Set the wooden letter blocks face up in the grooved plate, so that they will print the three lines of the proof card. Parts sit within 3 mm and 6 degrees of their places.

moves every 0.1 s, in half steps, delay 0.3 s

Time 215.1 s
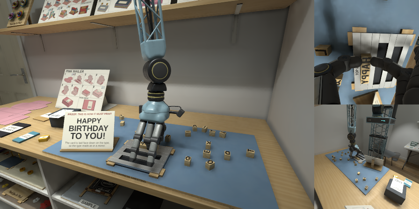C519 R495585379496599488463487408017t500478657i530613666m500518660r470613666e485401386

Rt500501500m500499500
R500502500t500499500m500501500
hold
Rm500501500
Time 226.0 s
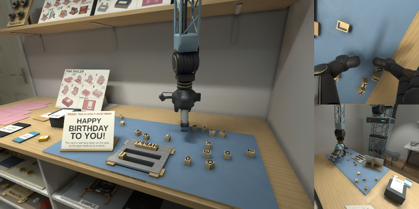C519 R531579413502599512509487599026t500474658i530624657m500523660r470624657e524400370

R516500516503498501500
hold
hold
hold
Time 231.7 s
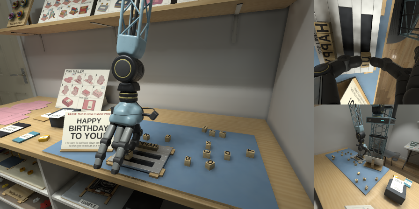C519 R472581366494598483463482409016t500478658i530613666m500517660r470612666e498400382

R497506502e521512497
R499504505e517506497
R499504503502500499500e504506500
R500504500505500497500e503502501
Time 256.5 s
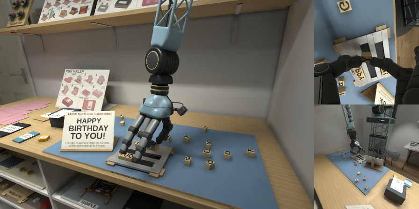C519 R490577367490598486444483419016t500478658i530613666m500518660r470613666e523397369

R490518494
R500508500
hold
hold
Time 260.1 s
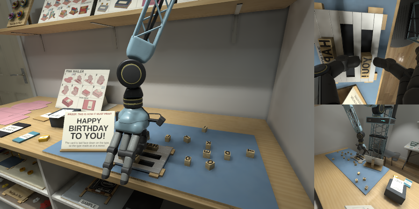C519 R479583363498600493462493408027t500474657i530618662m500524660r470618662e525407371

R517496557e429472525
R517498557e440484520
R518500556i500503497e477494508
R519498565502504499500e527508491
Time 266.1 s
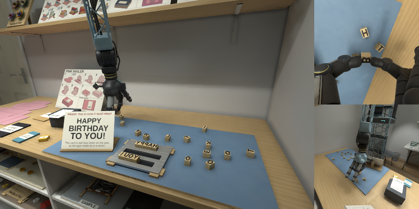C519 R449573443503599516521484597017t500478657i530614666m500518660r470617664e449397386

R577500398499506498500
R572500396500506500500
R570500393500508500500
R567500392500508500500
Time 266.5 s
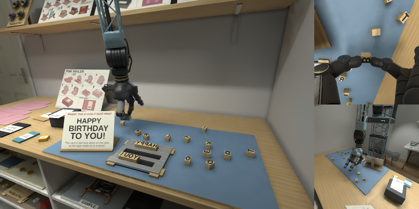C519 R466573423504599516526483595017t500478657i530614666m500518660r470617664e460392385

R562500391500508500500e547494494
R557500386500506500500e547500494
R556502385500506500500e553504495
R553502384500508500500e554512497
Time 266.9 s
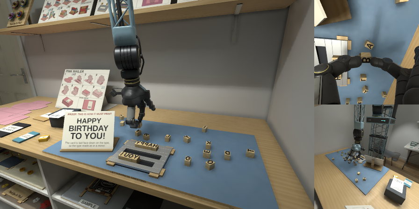C519 R482573399505598517531482593017t500478657i530614666m500518660r470617664e471389383

R546508391500508500500e551520501
R533522412e539538508
R524538438499504498500e533552513
R512542465e518552515
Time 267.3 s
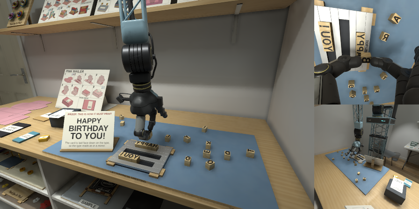C519 R491573378506598517535482592017t500478657i530614666m500518660r470617664e482391383

R504532486e504538511
R499516498
hold
R501500502
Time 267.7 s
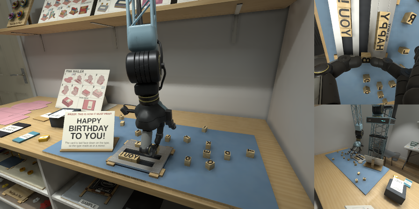C519 R496580367507598517537481591017t500478657i530614666m500518660r470617664e487401385

hold
R500500500
hold
R502502499
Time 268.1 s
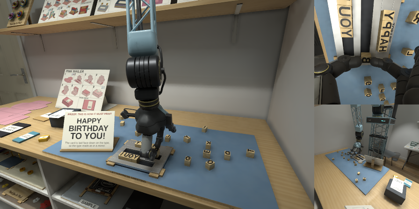C519 R496581367507598517537482591017t500478657i530614666m500518660r470617664e486402385

R506506499501500502500
R508508498
R506506499
R503506498
R501504497
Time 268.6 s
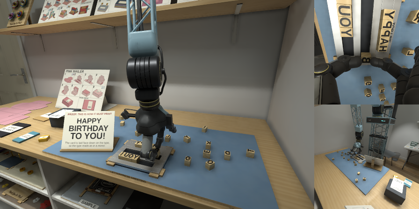C519 R496582367507598517537481591017t500478657i530614666m500518660r470617664e488403385

R501504495
R501506497497500502500
R503508501493500504500
R502506503489500504500
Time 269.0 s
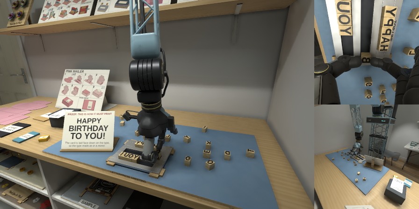C519 R497583367506598517537481591017t500478657i530614666m500518660r470617664e489404385

R504504502490500503500
hold
R500502500498500501500
hold
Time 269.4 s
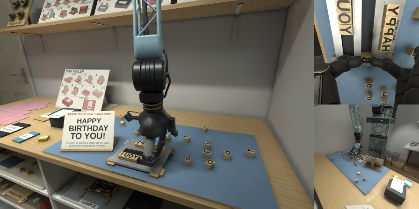C519 R497585367504599511537488592017t500478657i530614666m500518660r470617664e492403385

hold
Rt500501500i500499500r500501499
R502502499i500499500m500499500r500501500
Rt500499500i500501500m500501500
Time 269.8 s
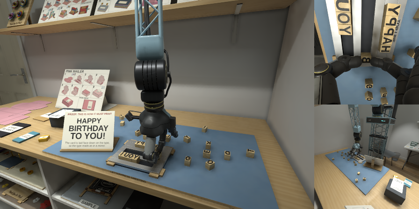C519 R497585367504599511537489592017t500478657i530614666m500518660r470617664e492403384

Rr500501499
Rt500498500m500502500
Rt500498500r500499501
Rt500496500i500501499m500504500r500499501
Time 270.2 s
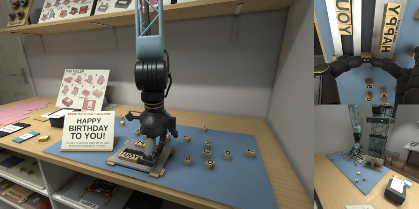C519 R498585367504599511537489592018t500477657i530615665m500518660r470617664e493403384

Rt500498500i500505496m500504500r500503497
R500494500i500508493r500506495
R501484502i500509492r500507494
R510474510500502500500i500505496
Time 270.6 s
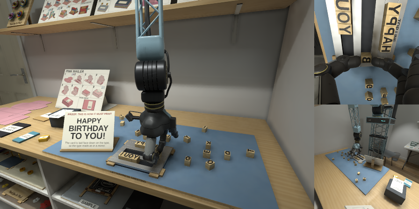C519 R498585367504599511537489592024t500475657i530614666m500522660r470617664e493404384

R526470525500504500500i500508493r500502498
R549476546500506500500i500505496
R573488567500510500500i500504496r500503497
R588496581502512499500r500504496
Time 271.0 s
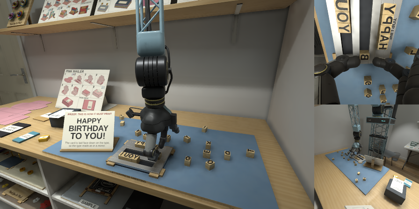C519 R500581369504599511539489592026t500474657i530621661m500523660r470622660e494398382

R594500587502514499500
R597500589502514499500
R597500589502514499500
R597500589502512499500
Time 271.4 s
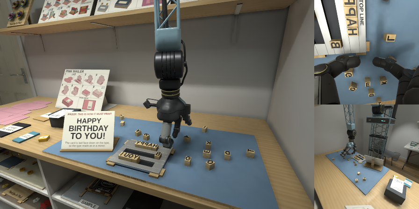C519 R516579384505599511546488588026t500474657i530624657m500523660r470622660e506395377

R597500589502512499500
R594498587502512499500
R590498580503514498500
R569500564503510498500
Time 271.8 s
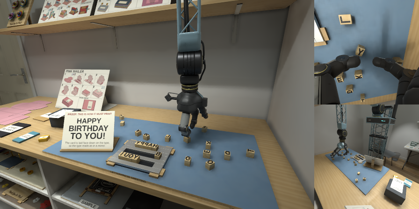C519 R536579402506599510554488584026t500474657i530625657m500523660r470622660e519398372

R548502544502506499500
R526500525502504499500
hold
hold
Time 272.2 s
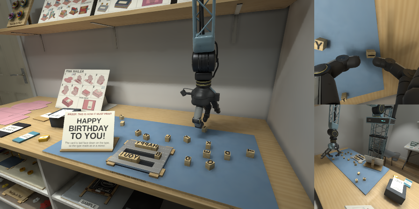C519 R551579416507599511559487579026t500474657i530625657m500523660r470622660e526404370

hold
hold
R500518500
R500536500
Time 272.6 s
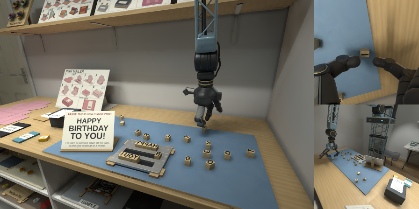C519 R552579417508599511560486579026t500474657i530625657m500523660r470622660e526404370

R499540498
R500526500t500502501m500498500r500503497
Rt500505501m500495500
R500502500m500495500
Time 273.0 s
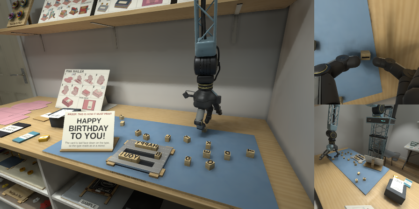C519 R552585417508599511560486579026t500474657i530625657m500523660r470622660e527409371

Rt500504500m500495500
Rt500504500m500496500
Rt500499499i500499501m500498499r500503497
Rt500500498i500495505m500497498r500501499
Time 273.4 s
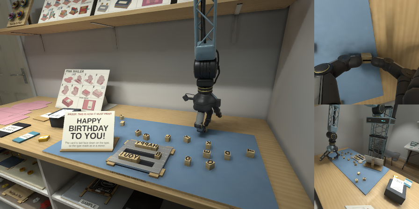C519 R552586417508599511560486579017t500478658i530625657m500519661r470621660e527410371

Ri500494505r500499500
Rt500501499i500493506m500497499r500499501
Ri500496503
Ri500495503
R500496500r500501499
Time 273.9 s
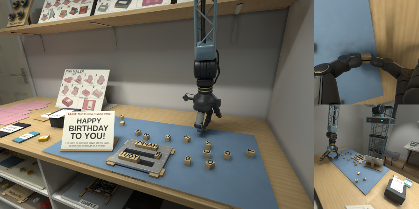C519 R552586417508599511560486579017t500478657i530620661m500518660r470617663e526410371

R499480498
R496460498i500499501
R482440485r500499501
R461434469r500498502
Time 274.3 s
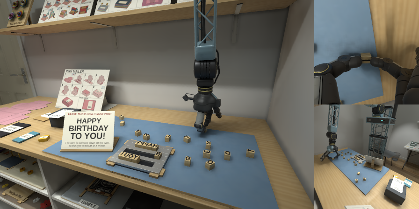C519 R552586417508599511560486579017t500478657i530614665m500518660r470618663e526409371

R433452448
R410478432500498500500r500500499
R395498417499496498500
R391500415499492498500r500500499
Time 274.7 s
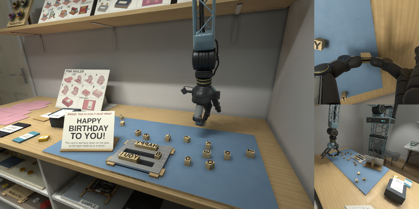C519 R547574413508599512560486579017t500478657i530614666m500518660r470617664e521395370

R387500412500488500500r500497502
R392500412500484500500
R392500412502482499500e412498532
R391502415502480499500e406506533
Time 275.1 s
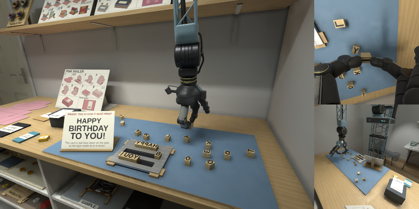C519 R526573396509599513557485581017t500478657i530613666m500518660r470616663e506390375

R396502419502480499500e410514531
R411508426501482497500e424524528
R435524447502486499500e443540528
R459540468500490500500
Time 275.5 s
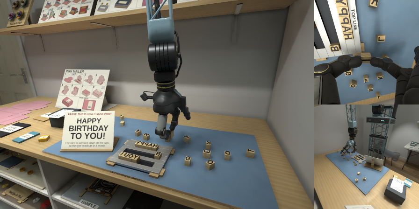C519 R501573377508598516544482588017t500478657i530613666m500518660r470613666e488390381

R482542485
R497534495
R499518498
R500506500
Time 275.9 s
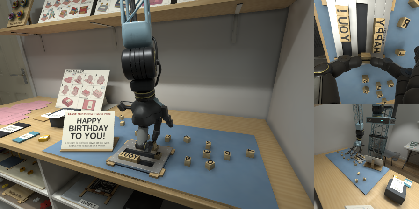C519 R492578369507598517537481591017t500478657i530613666m500518660r470613666e480400386

R498500501500498500500
hold
hold
R504502500504500500500
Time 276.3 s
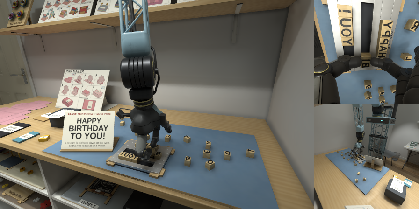C519 R492582369507598517537482591017t500478657i530613666m500518660r470613666e480402387

R506506499506500499500
R507508496
R505506497
R502504496
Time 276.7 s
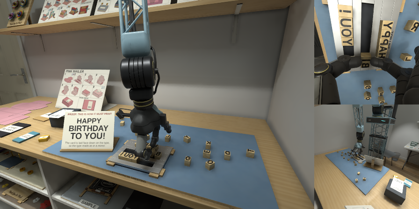C519 R492582369507598519536480591017t500478657i530613666m500518660r470613666e480404387

R502504496
R502504499498500501500
R503506501495500503500
R504506502490500503500t500501500m500497498
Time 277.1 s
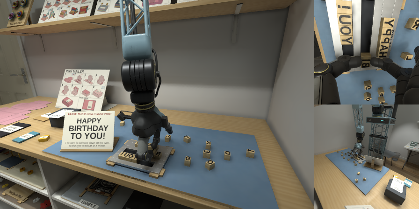C519 R493583368507598519536479591017t500478657i530613666m500518660r470613666e481405388

R504506502490500503500
hold
hold
R500502500498500501500
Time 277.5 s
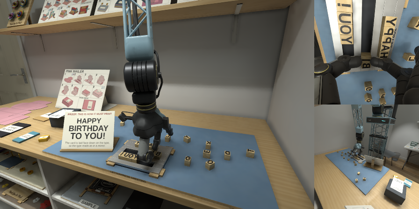C519 R493585368506599515537484592017t500478658i530613666m500518660r470613666e483404387

hold
hold
hold
R500502500t500501500m500499499
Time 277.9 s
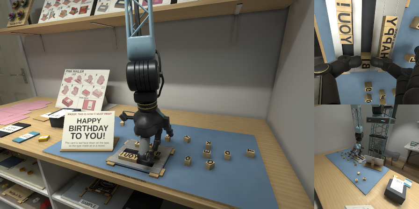C519 R493585368505599513537486592017t500478658i530613666m500518660r470613666e484404387

Rt500499500m500501500
hold
R500502500m500501500
Rt500498500m500501500
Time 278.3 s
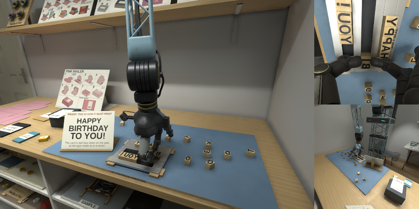C519 R493585368505599513537486592017t500478658i530613666m500518660r470613666e484404387

Rt500496500i500503498m500504500r500503498
Rm500505500
Rt500498500i500506496m500504500r500506496
R500494500i500507495r500507495
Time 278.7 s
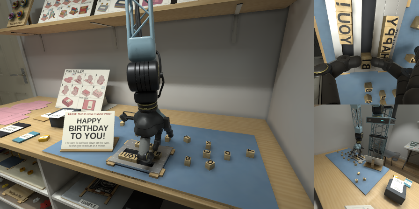C519 R493585368505599513537486592021t500476658i530614665m500520660r470614665e484405387

R500486500i500506495r500506495
R498476508500490500500i500504496r500504496
R495470524500474500500i500503497r500502498
R488474548500450500500i500505496r500503497
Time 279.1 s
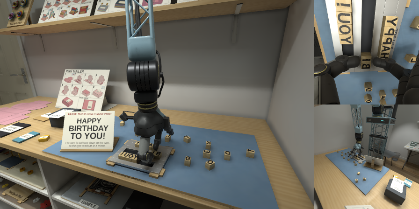C519 R493583368505599513536486592027t500474657i530621660m500524660r470621660e484403386

R483486570500426500500t500501500i500503497r500503497
R481496587500408500500i500504496r500503497
R480498594500400500500i500502498r500503497
R480500594500400500500r500503497
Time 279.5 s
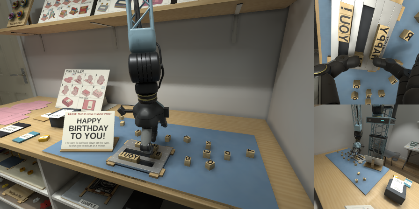C519 R491579377501599514505486599027t500474658i530623658m500524660r470619662e481397385

R481500587500406500500r500503497
R485502573500424500500r500503497
R490500552501448502500
R495500528501470502500r500505496
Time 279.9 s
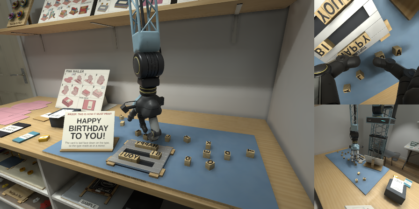C519 R486579396492599511440487579026t500474657i530625656m500524660r470617664e487395383

R497498511
hold
Rr500505496
Rr500504496
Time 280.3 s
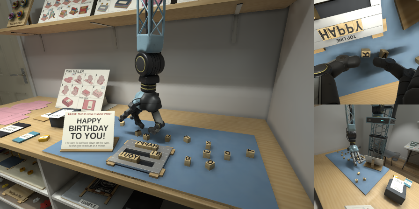C519 R485579403490599508421487560026t500474657i530625656m500524660r470619662e499397380

R500510500
R498528501r500504496
R498538501r500503497
R498532501
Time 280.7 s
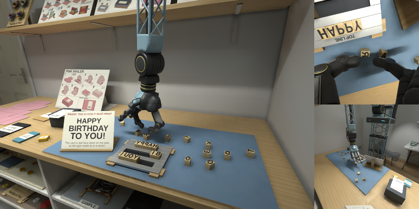C519 R485580403489599509421486560026t500474657i530625656m500524660r470621660e498397381

R500518500t500503500m500497500r500504496
R500506500t500505500m500495500
hold
Rt500504500m500495500
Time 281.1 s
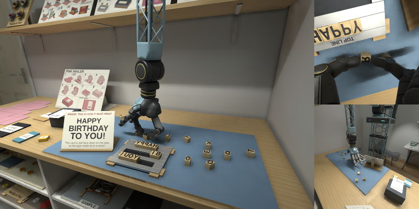C519 R485586403489599509421486560025t500475657i530625656m500523660r470620661e497403383

Rm500496500
Rt500498500i500499501m500499500
Rt500499499i500496504m500498498r500503498
Ri500493506r500501499
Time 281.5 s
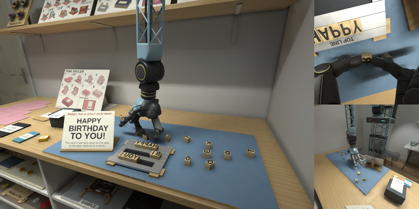C519 R485586403489599509422486560017t500479658i530625656m500519661r470620661e496403383

Rt500502500m500497499r500499500
Rt500502500r500498502
Ri500496503r500495504
Ri500496503r500494504
Ri500496503r500497502
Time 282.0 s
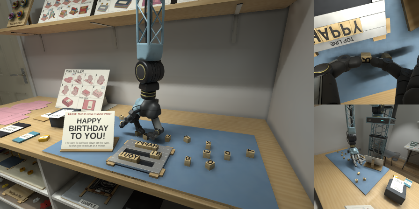C519 R485586403489599509422486560017t500478657i530618662m500518660r470619661e496403383

R500492500i500497502r500497502
R499478498500502500500
R492462491500510500500
R479452475501524502500
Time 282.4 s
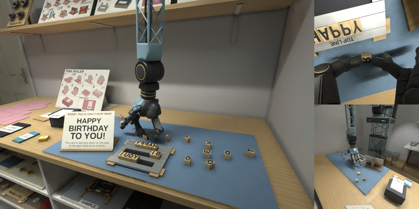C519 R484586403489599509422486560017t500478658i530615665m500518660r470615665e496403383

R467458459501540502500
R466476446501556502500e385474513
R468494440500564500500e387496516
R480500433500574500500e408506513
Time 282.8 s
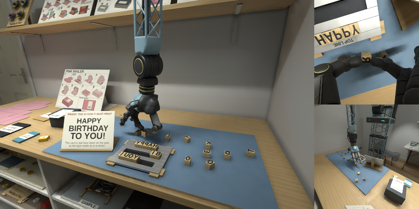C519 R482578400489599510429485569017t500478658i530613666m500518660r470613666e487394383

R496500421503586501500e434510510
R521502416504592500500e470516508
R541502419503592498500
R551510436502576499500
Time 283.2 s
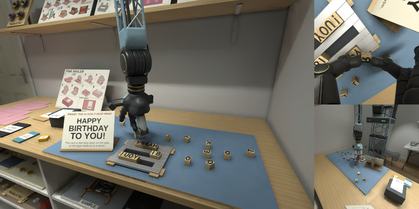C519 R477576388495599515470484594017t500478658i530613666m500518660r470613666e469394385

R547520453502556499500
R531524473500532500500
R512520489
R502512499500502500500
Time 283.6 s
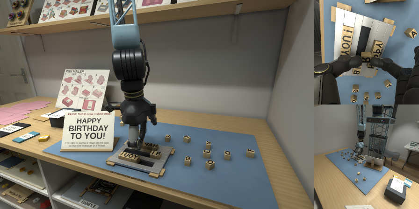C519 R485578373505598518528482594017t500478658i530613666m500518660r470613666e473398386

R498506501
hold
R500500500
hold
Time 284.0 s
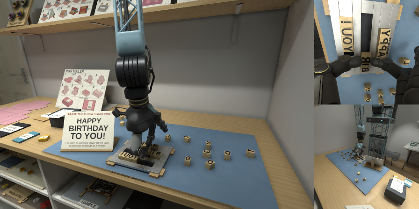C519 R488581370507598517537482591017t500478658i530613666m500518660r470613666e476402387

R502502499
R503506498
R505508497
R505506497
R504504495
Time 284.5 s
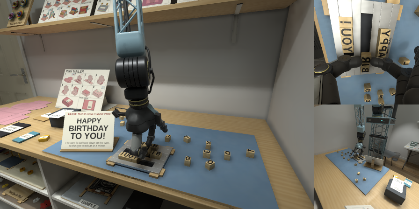C519 R488582370507598517537481591017t500478658i530613666m500518660r470613666e476402387

R502504496
R501506497497500502500
R501506502493500504500
R504506502489500504500
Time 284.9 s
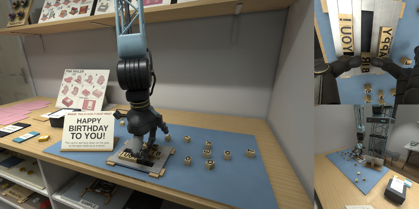C519 R489583370507598517537481591017t500478658i530613666m500518660r470613666e477404388

R504506502489500504500
R502504503490500503500
hold
hold
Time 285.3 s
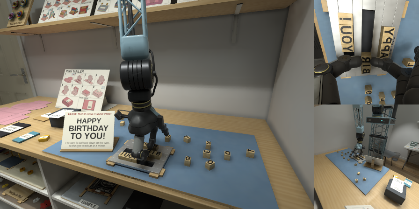C519 R489584370504599512537487592016t500478658i530613666m500518660r470613666e481403387

hold
R500502500m500498499
Rt500501500m500499500
Rt500499500m500501500
